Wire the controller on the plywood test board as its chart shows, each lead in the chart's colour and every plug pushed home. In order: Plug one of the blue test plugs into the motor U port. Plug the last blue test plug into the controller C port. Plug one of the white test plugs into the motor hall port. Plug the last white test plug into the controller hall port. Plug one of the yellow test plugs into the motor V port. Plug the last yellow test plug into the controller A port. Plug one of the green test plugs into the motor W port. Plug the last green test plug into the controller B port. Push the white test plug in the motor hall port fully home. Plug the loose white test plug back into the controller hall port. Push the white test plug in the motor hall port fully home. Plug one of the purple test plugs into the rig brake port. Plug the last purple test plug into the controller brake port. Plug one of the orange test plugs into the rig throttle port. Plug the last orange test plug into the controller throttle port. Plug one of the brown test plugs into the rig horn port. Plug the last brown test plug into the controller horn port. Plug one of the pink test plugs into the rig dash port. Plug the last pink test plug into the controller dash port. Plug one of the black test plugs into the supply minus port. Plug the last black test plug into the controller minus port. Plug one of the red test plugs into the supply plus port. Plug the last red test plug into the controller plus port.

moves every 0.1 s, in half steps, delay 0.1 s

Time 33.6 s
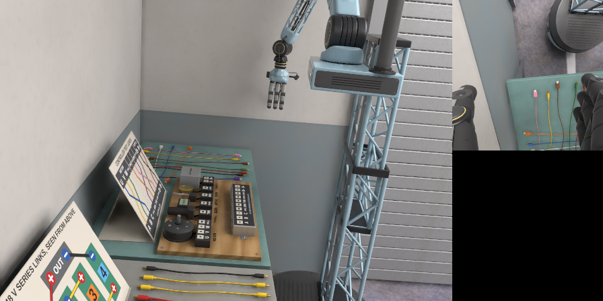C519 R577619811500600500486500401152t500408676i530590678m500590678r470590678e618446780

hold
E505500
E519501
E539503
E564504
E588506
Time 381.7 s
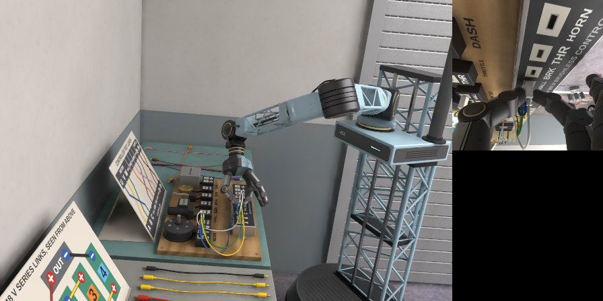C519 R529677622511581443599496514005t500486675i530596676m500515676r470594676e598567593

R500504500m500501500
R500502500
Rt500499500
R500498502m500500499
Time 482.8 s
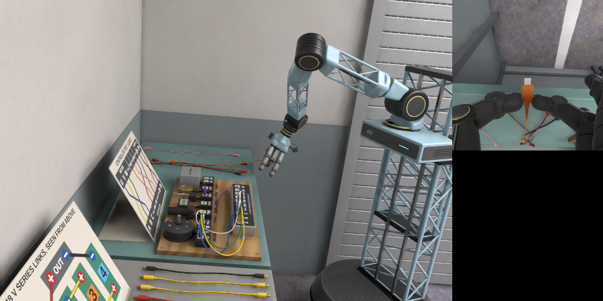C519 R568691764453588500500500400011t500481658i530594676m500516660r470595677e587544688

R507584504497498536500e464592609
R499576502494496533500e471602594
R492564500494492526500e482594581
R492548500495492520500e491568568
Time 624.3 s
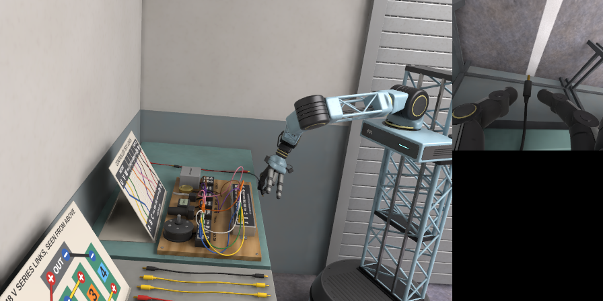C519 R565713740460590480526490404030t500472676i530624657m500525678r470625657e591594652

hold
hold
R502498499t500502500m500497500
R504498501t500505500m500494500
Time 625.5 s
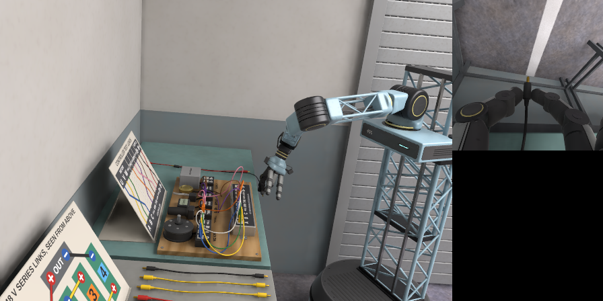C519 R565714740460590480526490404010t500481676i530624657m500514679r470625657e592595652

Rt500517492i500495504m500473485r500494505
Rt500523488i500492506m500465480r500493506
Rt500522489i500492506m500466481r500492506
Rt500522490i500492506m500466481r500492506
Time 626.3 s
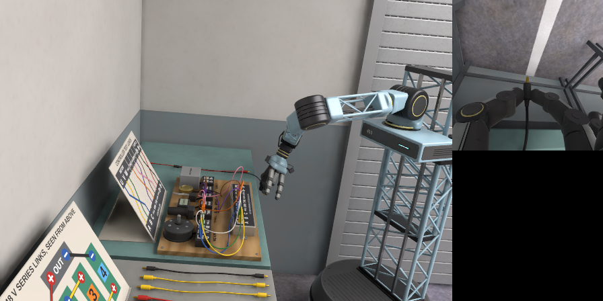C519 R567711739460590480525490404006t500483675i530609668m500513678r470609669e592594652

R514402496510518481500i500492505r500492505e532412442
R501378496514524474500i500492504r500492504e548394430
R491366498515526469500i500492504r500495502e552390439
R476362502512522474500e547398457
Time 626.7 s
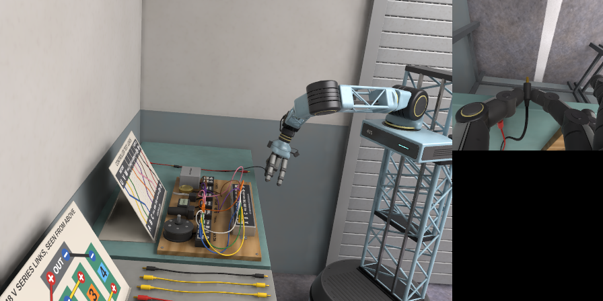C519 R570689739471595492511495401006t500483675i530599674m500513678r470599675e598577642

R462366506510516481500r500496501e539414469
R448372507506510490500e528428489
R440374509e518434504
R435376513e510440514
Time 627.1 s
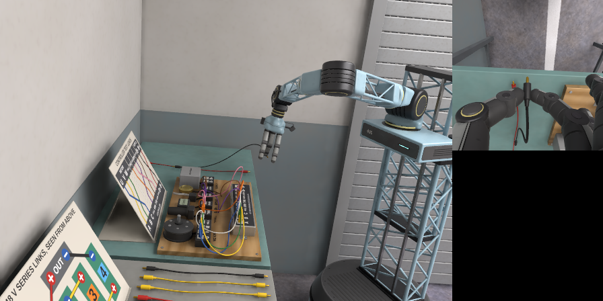C519 R561661740481598499500499400006t500483675i530595676m500513678r470594676e606557635

R431378514501500502500e507444519
R427384513501500504500e504452522
R419388515500500506500e499456527
R410396519501500512500e494462533
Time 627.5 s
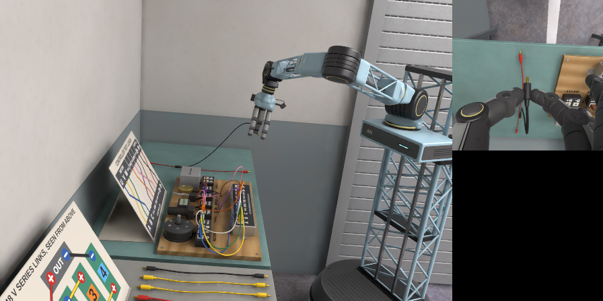C519 R546635743479598500500500400006t500483675i530595676m500513678r470594676e608545639

R402406521500500516500e491468536
R399412518499500519500e488472540
R398414520499500519500e486476541
R396414521499500521500
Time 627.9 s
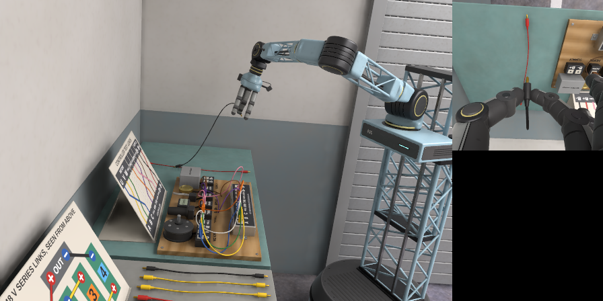C519 R528618747471596500500500400006t500483675i530595676m500513678r470594676e606538647

R395414519499500521500
R396416521501500520500
R394416521502498522500
R393414519500498523500e481490553
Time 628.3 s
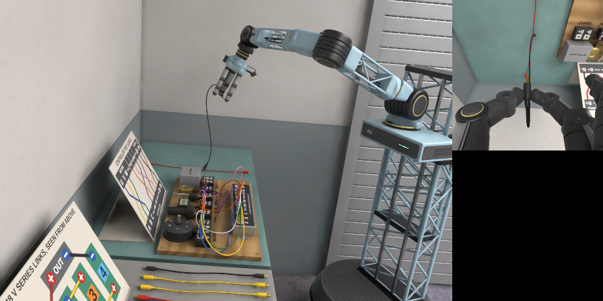C519 R503597752457590500500500400006t500483675i530595676m500513678r470594676e602534657

R395414519500500523500
R395416519500500523500
R397418518500500523500
R409428517499500519500
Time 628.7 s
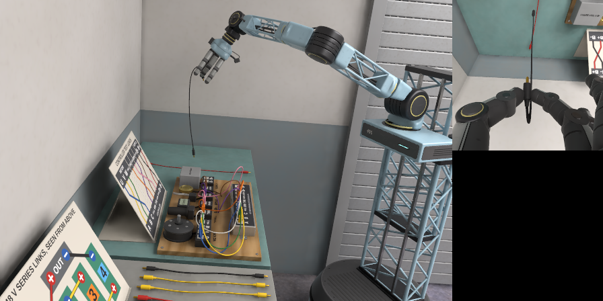C519 R480578756445583500500500400006t500483675i530595676m500513678r470594676e597532670

R425440515498500517500
R445454510500498515500
R460468506501498512500
R478484504
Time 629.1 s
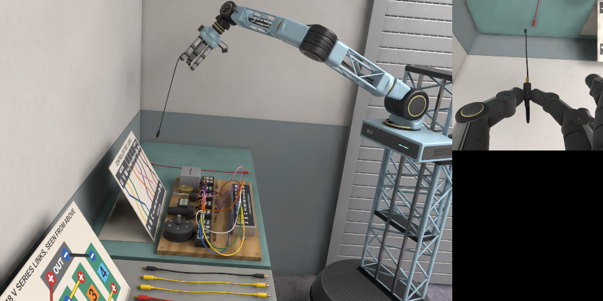C519 R465566760437578500500500400006t500483675i530595676m500513678r470594676e594532682

R492496500499500504500
hold
hold
hold
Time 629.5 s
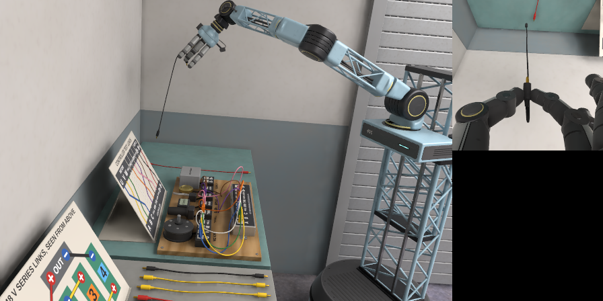C519 R463565760435576500500500400006t500483675i530595676m500513678r470594676e593532684

R504500499
R522498496501500496500
R546498494500500492500
R576496489500500485500e521482461
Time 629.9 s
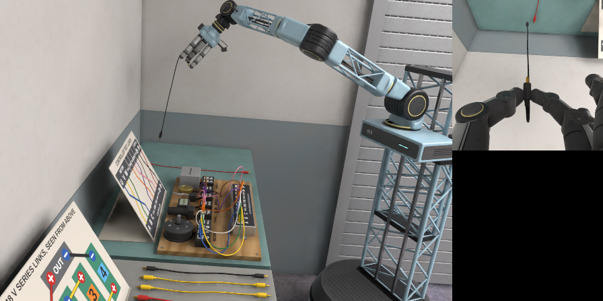C519 R467565759437578500500500400006t500483675i530595676m500513678r470594676e594531682

R598498487501500481500e527478452
R615498482500500477500e532472448
R627498481499500473500e536470447
R632498482499500471500
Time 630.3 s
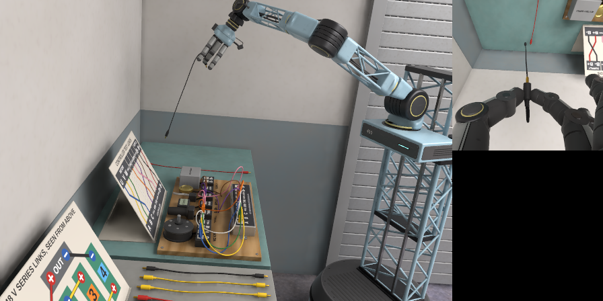C519 R489565756447585500500500400006t500483675i530595676m500513678r470594676e600526672

R632500482501500471500
R632500482501500471500
R634500482500500469500
R634500482500502469500e531488461
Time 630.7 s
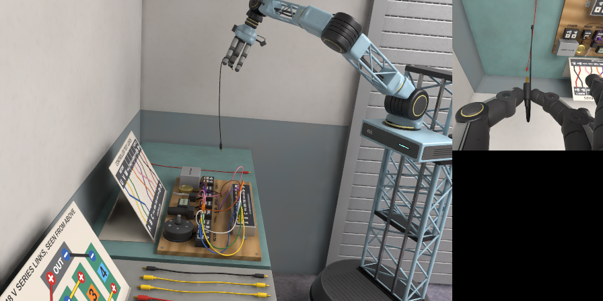C519 R517565752463593500501500400006t500483675i530595676m500513678r470594676e609519661

R632500482500502469500e531492461
R631500480500500469500e530492463
R634500482500500469500e530492463
R632500484500500469500e530496463
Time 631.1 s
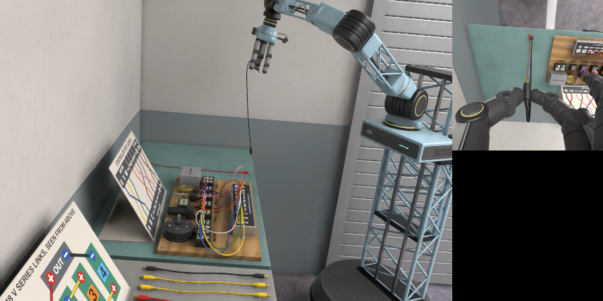C519 R546565748482598500500500400006t500483675i530595676m500513678r470594676e617516651

R632500482501500471500e530498465
R632500482499500471500e530498465
R634500482498502469500
R631508480500502469500
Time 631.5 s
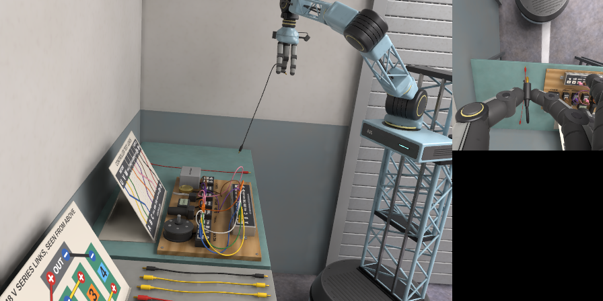C519 R575565744501600500501500400006t500483675i530595676m500513678r470594676e625515642

R622524475500500469500
R586560463501500473500
R544596455501500479500
R504618451500500484500
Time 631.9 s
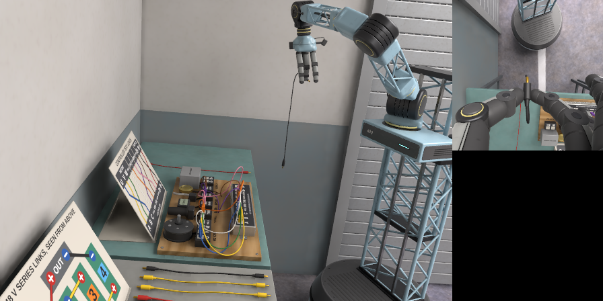C519 R597574737518598500501500400006t500483675i530595676m500513678r470594676e631518633

R484624453501500487500e479578460
R474624455501500489500e478580464
R474622455500500492500e484574469
R478606462499500496500e489562474
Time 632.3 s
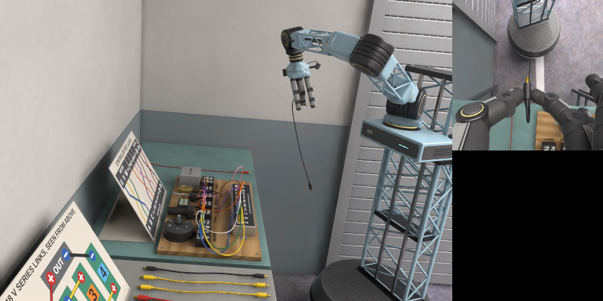C519 R594601727528596501501500400006t500483675i530595676m500513678r470594676e628534624

R482586470499500498500
R486564477499500498500
R491546482
R496524491
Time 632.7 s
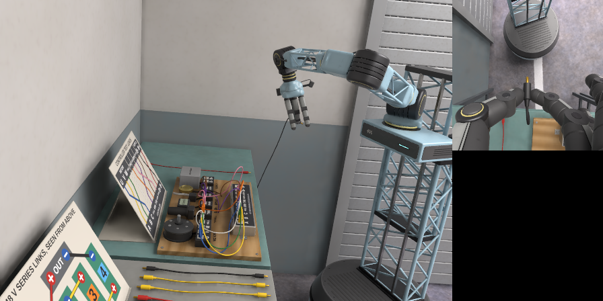C519 R591617721531595501501500400006t500483675i530595676m500513678r470594676e626545619

hold
hold
hold
hold
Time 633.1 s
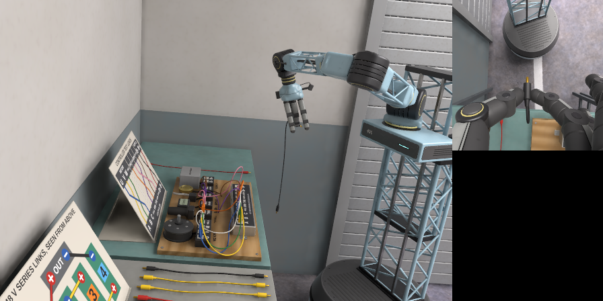C519 R590621720530595500501500400006t500483675i530595676m500513678r470594676e626547619

hold
hold
hold
hold
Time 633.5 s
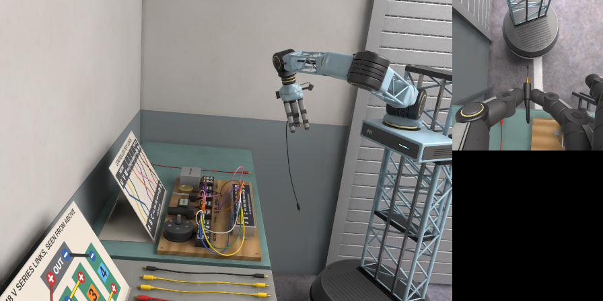C519 R590620720530595500501500400006t500483675i530595676m500513678r470594676e626547619

hold
hold
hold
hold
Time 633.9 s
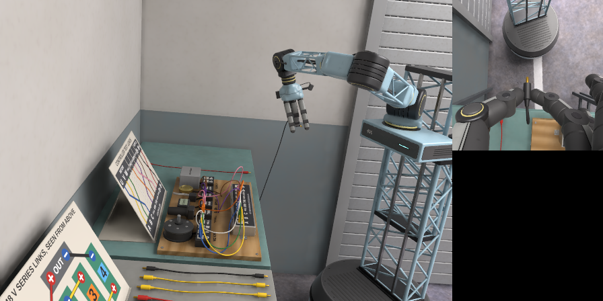C519 R590620720530595500501500400006t500483675i530595676m500513678r470594676e626547619

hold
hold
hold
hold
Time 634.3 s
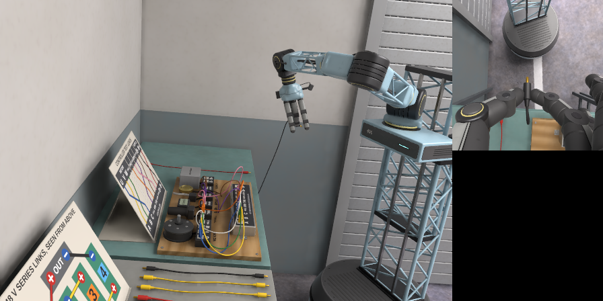C519 R590620720530595500501500400006t500483675i530595676m500513678r470594676e626547619

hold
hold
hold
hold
